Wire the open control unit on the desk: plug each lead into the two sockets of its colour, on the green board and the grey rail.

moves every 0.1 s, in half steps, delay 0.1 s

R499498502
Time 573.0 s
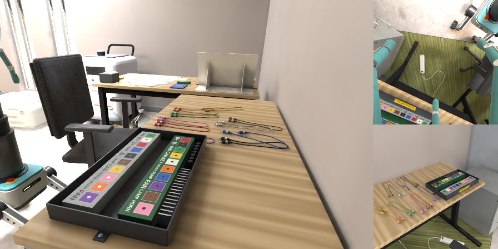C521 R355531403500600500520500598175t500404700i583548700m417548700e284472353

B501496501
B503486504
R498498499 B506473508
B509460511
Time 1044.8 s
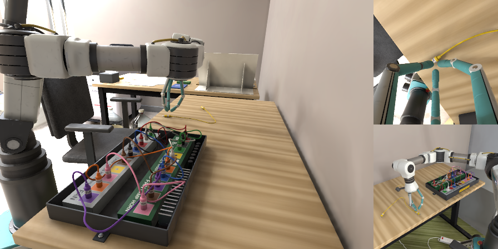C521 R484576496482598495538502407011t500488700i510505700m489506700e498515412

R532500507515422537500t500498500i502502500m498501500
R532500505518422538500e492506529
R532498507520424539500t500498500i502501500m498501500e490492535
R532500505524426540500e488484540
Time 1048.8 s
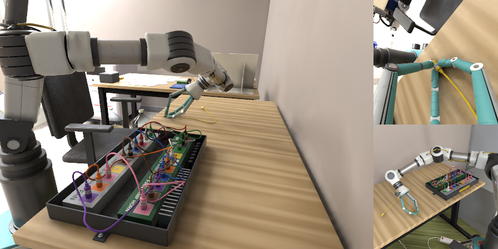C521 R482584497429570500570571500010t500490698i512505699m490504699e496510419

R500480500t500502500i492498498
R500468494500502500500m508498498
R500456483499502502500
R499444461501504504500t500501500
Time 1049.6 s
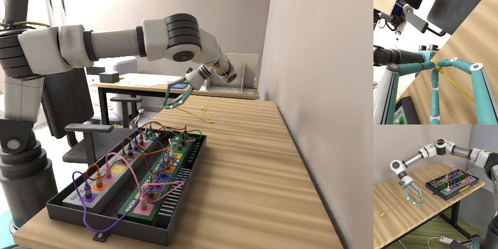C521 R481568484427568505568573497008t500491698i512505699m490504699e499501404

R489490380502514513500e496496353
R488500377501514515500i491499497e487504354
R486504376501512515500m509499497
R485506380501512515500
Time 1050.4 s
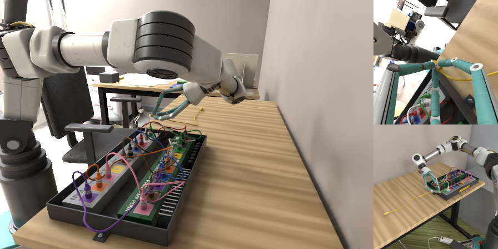C521 R475566442419555519554583489008t500492698i512505699m490505699e493504356

R495514465498502506500
R499520485t500499500
R501526496m508499498
R502528501t500502499i492497498m507497498
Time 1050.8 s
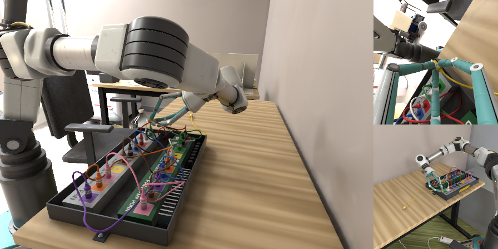C521 R474569435417553520551585487009t500491698i512505699m490505699e490507348

R501528503
R501524503t500501500i494498498m505498498
R501522503t500497501i498500499m502501499
R501518503t500495501i500502500m499503500
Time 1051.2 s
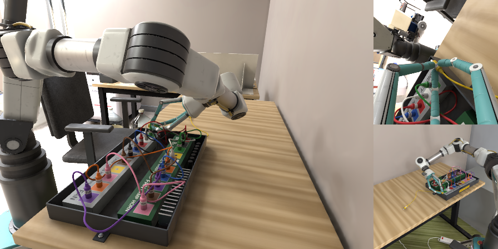C521 R474573435417553520551585487008t500492698i512505699m490504699e490509349

R501514504t500495501
R501510503m499503501
hold
hold
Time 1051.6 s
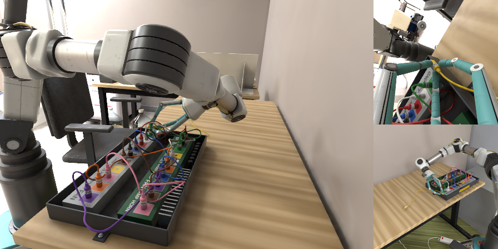C521 R474575435417553520551585487014t500486699i512507699m489506699e491510349

Rt500499500i496498500m504498500
hold
Ri496498500m505497500
Rt500504499i496498498m505498498
Rt500507498i492496496m508496496
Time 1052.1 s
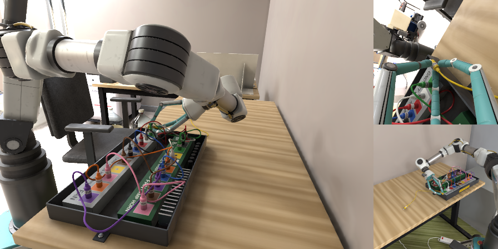C521 R474575435417553520551585487012t500485699i510506700m490505700e491510349

hold
R501504503i493496497
hold
hold
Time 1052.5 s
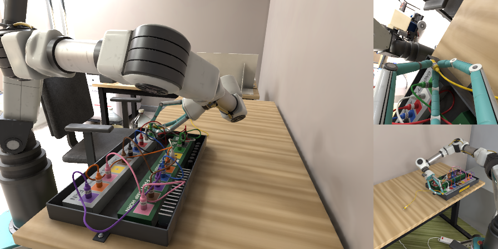C521 R474575435417553520551585487010t500486699i510505699m491504699e491510349

hold
R501494503t500510497i487494495m513493495
R501484503t500516494i480489491m520489491
R503462497495502496500t500518494i478488490m522488490e488474479
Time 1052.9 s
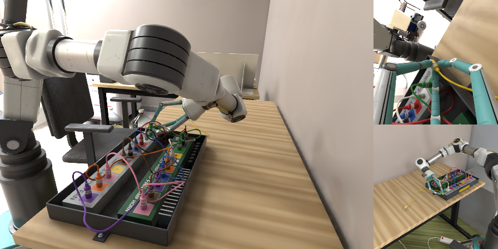C521 R474575435417553520551585487010t500486699i509505699m491504699e491510349

R505440491488504492500t500517494e484460473
R512416479478508484500e476444464
R516404465466512477500i478487490e471436460
R523402451452518466500e466428458
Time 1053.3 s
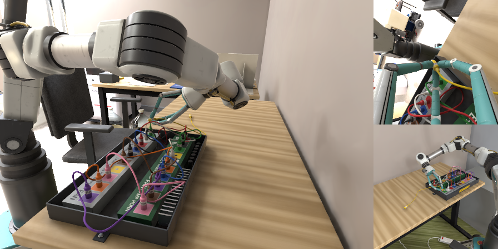C521 R475565433420558518555581481008t500488698i509505699m492505699e489503346

R527412442444524459500e463430460
R530434432439530451500e459436458
R529458428436534446500e461442465
R533478425438540440500e460454463
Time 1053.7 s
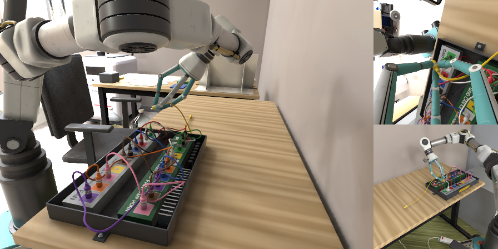C521 R481550422439579506566555450008t500488698i509505699m492505699e483491340

R533490425441544437500
R533500425447546433500e468486465
R532508426452546430500
R530522432460542433500
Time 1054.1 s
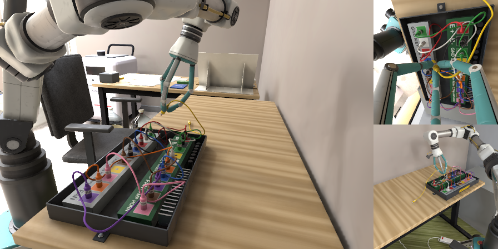C521 R489548406472595485560505420008t500488698i509505699m492505699e477483335

R525538441468536440500
R520558454476528453500
R516572467484520467500
R508572482492512480500e498540482
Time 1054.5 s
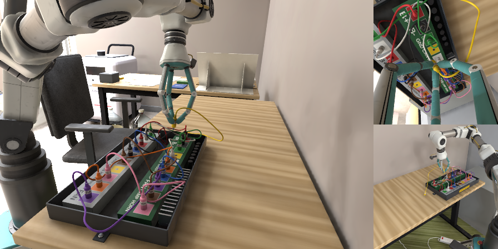C521 R495554393503595468535468412008t500488698i509505699m492505699e475484332

R503564491495506490500
R503548499
R501530503
R501516504
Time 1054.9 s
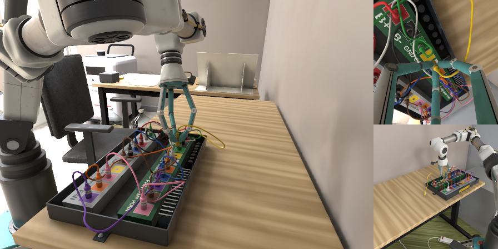C521 R497566390510592463526462411008t500488698i509505699m492505699e476489331

hold
R501504503
hold
hold
R491504501503500499500
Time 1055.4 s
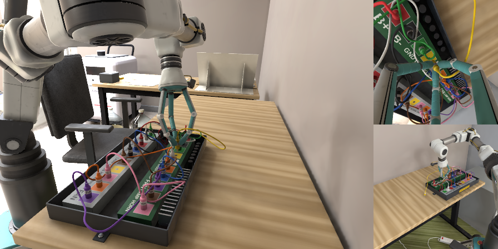C521 R497567390510592463526462411008t500488698i509505699m492505699e476489331

R481508500505500498500
R481512500
R491516501
R503514503
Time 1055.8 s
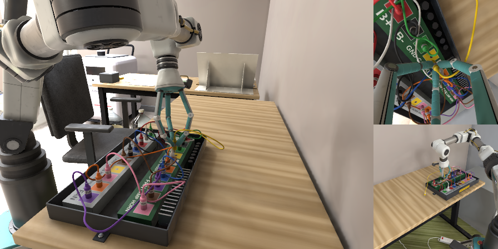C521 R495568390511593465526463411008t500488698i509505699m492505699e475491329

R511510504
R511504504
R509504503
R505508504
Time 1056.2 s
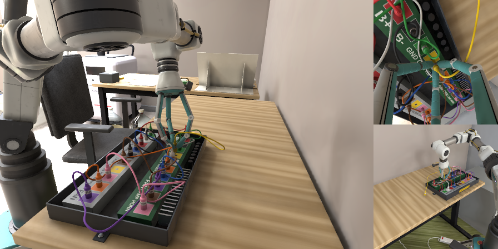C521 R495570390511593465526464411008t500488698i509505699m492505699e475491329

R503512503
R502512501
R501510498
R502508501
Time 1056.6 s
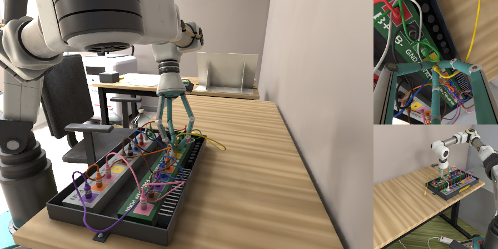C521 R496571390511593465526463411008t500488698i509505699m492505699e475491330

R505508504
R504508508
R501508509
R496508505
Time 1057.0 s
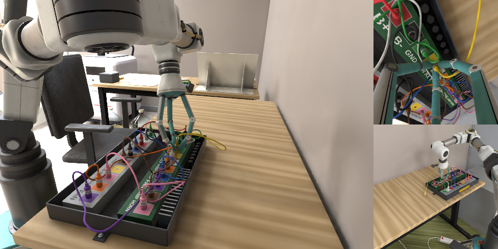C521 R496571390511593465526463411008t500489698i509505699m492505699e476492330

R495508502
R496508499
R499508496
R503510499
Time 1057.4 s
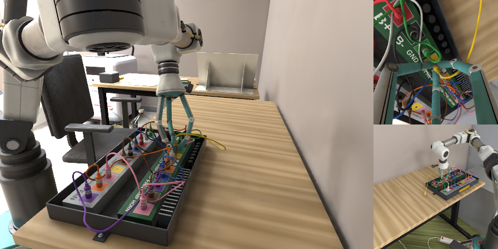C521 R496572390512593465526463411008t500489698i508506699m492505699e476492330

R503512503
hold
hold
hold
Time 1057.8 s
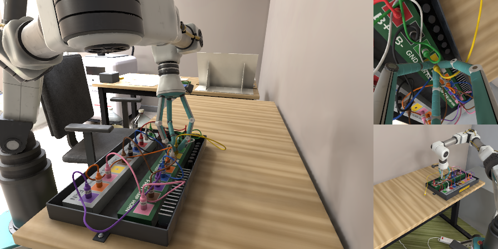C521 R496572390512593465526463411008t500489698i508506699m492505699e476492330

R499510502
hold
R499512502
R502512501
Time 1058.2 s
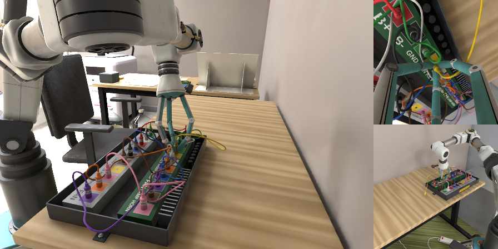C521 R496572390512593465526463411008t500489698i508506699m492506699e476492330

R502514501
R504512501i479487490
R504508501t500509497i485490493m515490493
R501502503t500499500i498497498m502497498
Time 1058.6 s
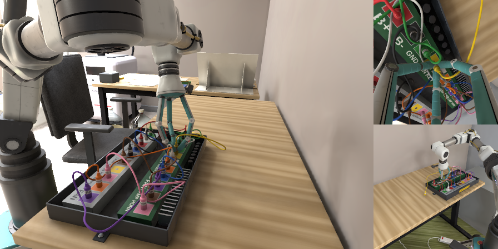C521 R496572390512593465526463411008t500490698i508506699m492506699e476492330

Rt500493501i506502500m493502500
R499500502502500501500t500493502i507503501m492503501
R500496500511500504500t500494501i507503501m492504501
R501488496521500507500t500498501i503502501m494503501
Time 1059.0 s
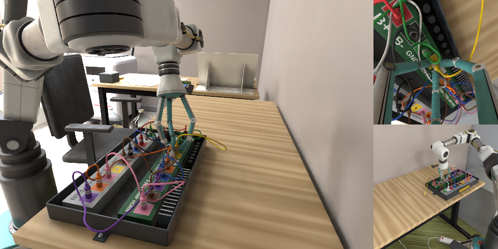C521 R496572390511593466526464410021t500482699i514508699m486508699e476492330

R503482491536500513500
R506478489546500514500t500501500i499500500
R506480489544502513500
R505486493535500510500m500501500
